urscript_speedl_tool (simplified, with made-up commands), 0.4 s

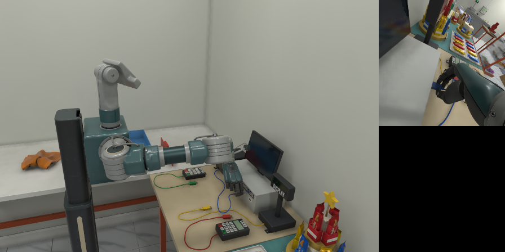R 235 764 1092, 13 99 2, 17 0 -98, 11, tips 15 33 124, 24 60 126, 6 58 125, -10 43 56, -22 42 51. Base. Camera 825, 1 38 93, 100 -2 0

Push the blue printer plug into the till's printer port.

speedl(in_tool([0.007, -0.003, 0.002, 0.00, 0.00, 0.00]), a=5)
rq_move(255)
set_thumb([-0.005, 0.019, -0.008])
set_index([0.000, -0.003, -0.001])
set_middle([-0.002, -0.013, -0.008])
set_ring([0.000, 0.000, 0.000])
set_little([0.000, 0.000, 0.000])
set_base([0.000, 0.000, 0.000])
